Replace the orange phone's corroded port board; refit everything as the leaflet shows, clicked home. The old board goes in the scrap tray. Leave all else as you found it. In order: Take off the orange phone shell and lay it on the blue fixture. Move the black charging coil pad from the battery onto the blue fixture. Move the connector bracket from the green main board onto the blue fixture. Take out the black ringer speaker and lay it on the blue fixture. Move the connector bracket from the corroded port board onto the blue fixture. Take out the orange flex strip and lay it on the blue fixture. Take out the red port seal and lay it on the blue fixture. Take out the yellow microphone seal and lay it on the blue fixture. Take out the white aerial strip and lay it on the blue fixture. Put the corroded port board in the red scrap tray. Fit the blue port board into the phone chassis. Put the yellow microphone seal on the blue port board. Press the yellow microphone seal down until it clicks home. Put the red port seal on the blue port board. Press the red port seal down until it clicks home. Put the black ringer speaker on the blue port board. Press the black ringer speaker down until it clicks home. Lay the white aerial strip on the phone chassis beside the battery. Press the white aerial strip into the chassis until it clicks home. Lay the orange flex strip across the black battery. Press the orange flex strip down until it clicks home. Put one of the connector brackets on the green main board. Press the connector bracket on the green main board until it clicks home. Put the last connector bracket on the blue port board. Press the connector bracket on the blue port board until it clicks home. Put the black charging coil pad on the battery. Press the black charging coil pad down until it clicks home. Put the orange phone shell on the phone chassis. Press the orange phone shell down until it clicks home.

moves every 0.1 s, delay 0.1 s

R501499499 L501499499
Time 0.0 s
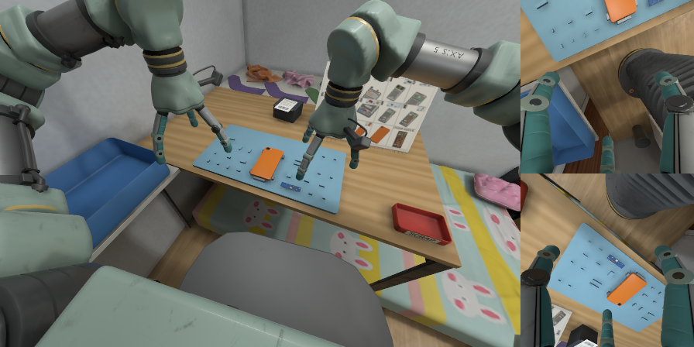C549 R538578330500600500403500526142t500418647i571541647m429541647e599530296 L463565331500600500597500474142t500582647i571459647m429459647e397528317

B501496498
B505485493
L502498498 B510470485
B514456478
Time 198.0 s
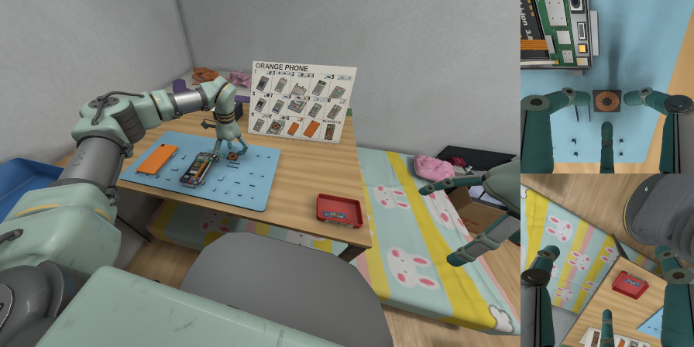C549 R594575285500600500403500525142t500418647i571541647m429541647e642535237 L471617381500600500473500596052t500534635i529483635m471483635e419553333

L500513499
L500512499
L499509499
L499506499
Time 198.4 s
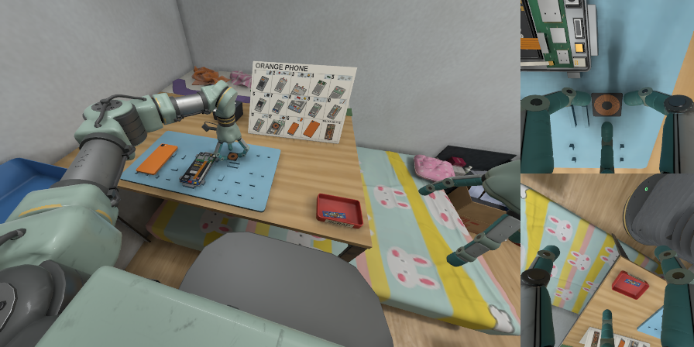C549 R594575285500600500403500525142t500418647i571541647m429541647e642535237 L471621381500600500473500596052t500534635i529483635m471483635e419555334

hold
hold
L499501499500499500500
hold
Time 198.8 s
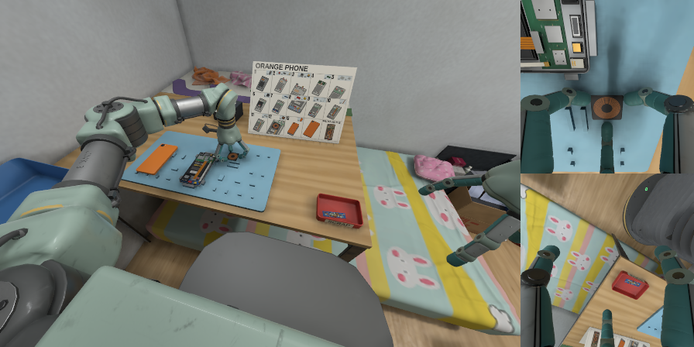C549 R594575285500600500403500525142t500418647i571541647m429541647e642535237 L471622381500600500472500596052t500534634i529483634m471483634e419556334

hold
Lm500501501
Lt500496498i496502498m504503498
Lt500495498
Li496502498
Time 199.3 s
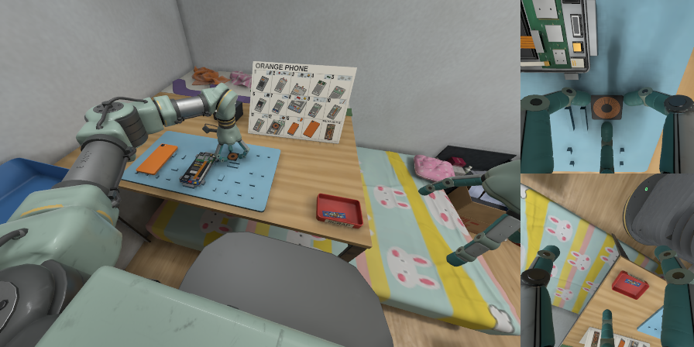C549 R594575285500600500403500525142t500418647i571541647m429541647e642535237 L471622381500600500472500596046t500531633i527484633m473484633e419556334

Li497502499m504502499
Li495503500m504503500
Lm500501500
Lt500502501
Li495504499m500499499
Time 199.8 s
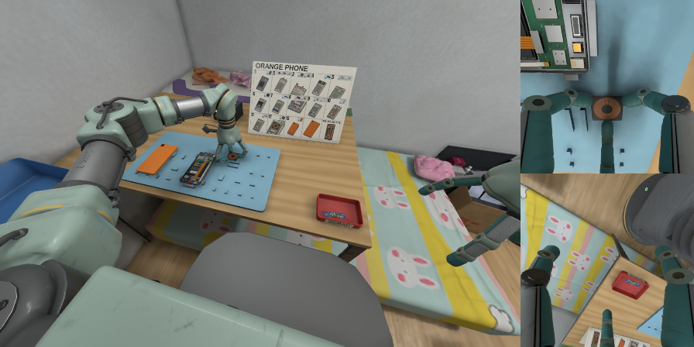C549 R594575285500600500403500525142t500418647i571541647m429541647e642535237 L471622381500600500472500596045t500531633i526484634m474486633e419556334

L500500499t500499499i496503497m504501498
Lt500496498i495504496m507503497
hold
hold
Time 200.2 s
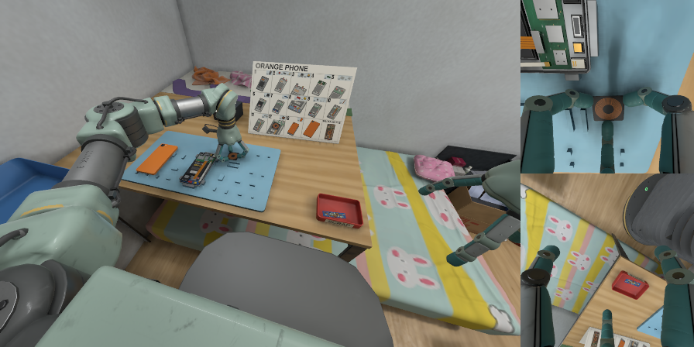C549 R595575285500600500403500525142t500418647i571541647m429541647e642535237 L471622381500600500472500596044t500532633i525485633m475486633e419556334

L499497499
L499495499
L499492499
L498489498
L492486494
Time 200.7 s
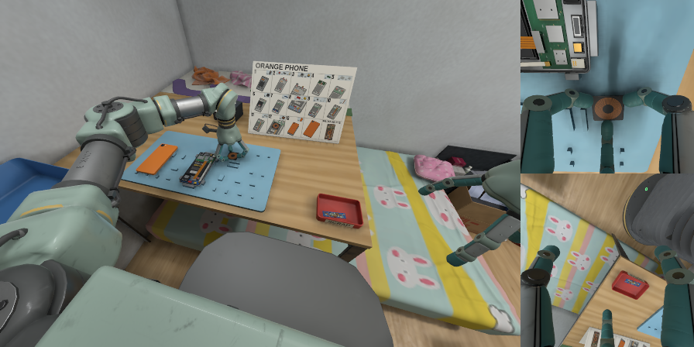C549 R594575285500600500403500525142t500418647i571541647m429541647e642535237 L471621381500600500472500596044t500532633i526485633m475486633e419555333

L483485488
L469485479
L456487470
L445489463
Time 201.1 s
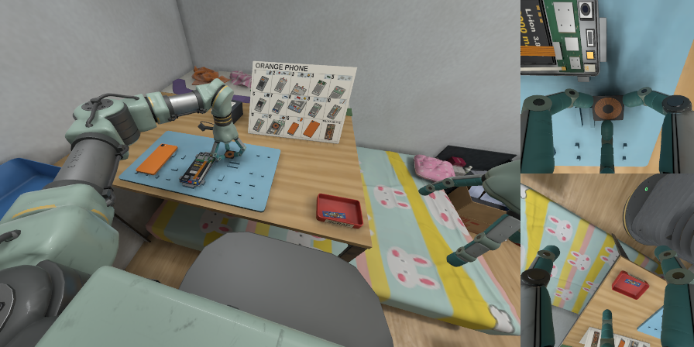C549 R594575285500600500403500525142t500418647i571541647m429541647e642535237 L466617378500600500472500596044t500532633i526485633m475486633e410552330

L440491459
L444494462
L453497467
L465500475
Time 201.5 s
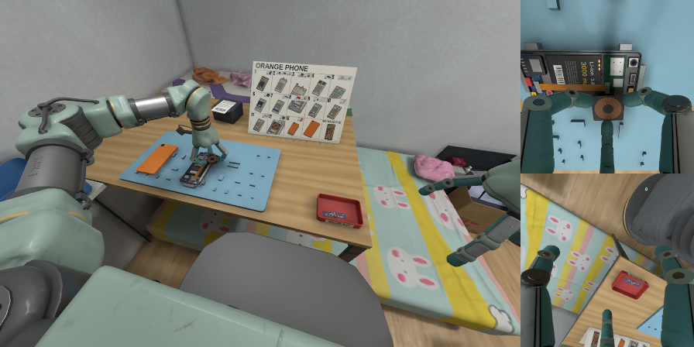C549 R594575285500600500403500525142t500418647i571541647m429541647e642535237 L447615366500600500472500596044t500532633i526485633m475486633e394551320

L476501482
L486501489
hold
hold
